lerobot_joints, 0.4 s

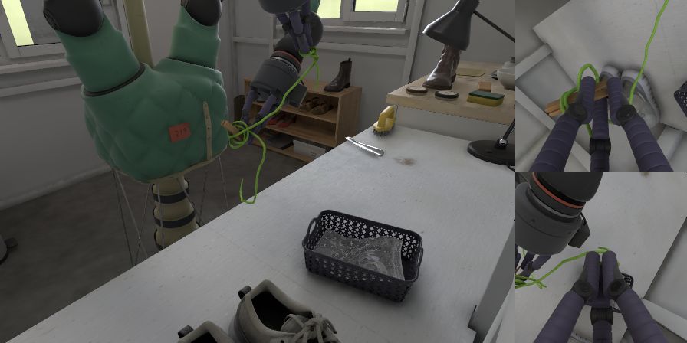R joints -5 15 40 63 20 68 16, 553 -31 380, -11 62 -78, 35 75 56, 4. L joints -11 30 29 97 55 31 -39, 476 -96 219, 0 -71 -70, 0 70 -71, 14. Torso joints 284. Camera 877 -496 440, -60 65 -47, 74 67 -2
{"right_j1.pos": -4.9, "right_j2.pos": 14.9, "right_j3.pos": 39.6, "right_j4.pos": 63.5, "right_j5.pos": 20.5, "right_j6.pos": 67.9, "right_j7.pos": 15.6, "right_grip.pos": 4, "left_j1.pos": -10.6, "left_j2.pos": 30.1, "left_j3.pos": 29.2, "left_j4.pos": 96.7, "left_j5.pos": 55.1, "left_j6.pos": 30.8, "left_j7.pos": -39.3, "left_grip.pos": 14, "t1.pos": 284.0}

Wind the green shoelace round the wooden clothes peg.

{"right_j1.pos": -6.3, "right_j2.pos": -12.5, "right_j3.pos": 51.2, "right_j4.pos": 89.3, "right_j5.pos": 23.5, "right_j6.pos": 47.1, "right_j7.pos": 13.3, "right_grip.pos": 0, "left_j1.pos": -9.5, "left_j2.pos": 35.8, "left_j3.pos": 26.3, "left_j4.pos": 90.9, "left_j5.pos": 50.9, "left_j6.pos": 32.8, "left_j7.pos": -35.5, "left_grip.pos": 0, "t1.pos": 283.8}
